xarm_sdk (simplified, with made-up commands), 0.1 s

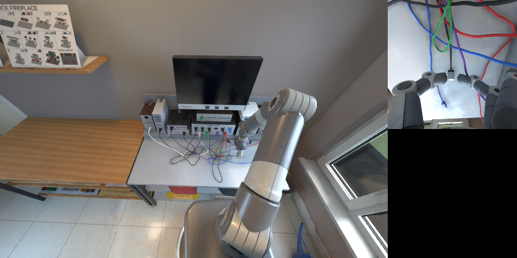R 552 -210 62, 0 -7 -100, 98 -18 1, 20, tips 0 -23 158, 30 124 158, 0 21 160, -30 124 158. Base. Camera 19 154 921, 68 -3 -74, -4 -100 0
arm.set_servo_cartesian([552.3, -210.5, 62.1, 179.2, 3.7, 79.4])
arm.set_gripper_position(114)
arm.move_thumb(0.0, -23.1, 158.3)
arm.move_index(30.3, 123.6, 158.0)
arm.move_middle(0.0, 20.6, 160.0)
arm.move_ring(-30.3, 124.1, 157.6)
base.move(0.0, 0.0, 0.0)

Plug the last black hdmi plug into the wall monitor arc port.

arm.set_servo_cartesian([550.1, -217.4, 31.9, 179.2, 3.7, 81.9])
arm.set_gripper_position(116)
arm.move_thumb(0.0, -23.5, 157.5)
arm.move_index(30.3, 124.9, 156.8)
arm.move_middle(0.0, 20.7, 160.0)
arm.move_ring(-30.3, 124.3, 156.3)
base.move(0.1, 0.0, 0.0)
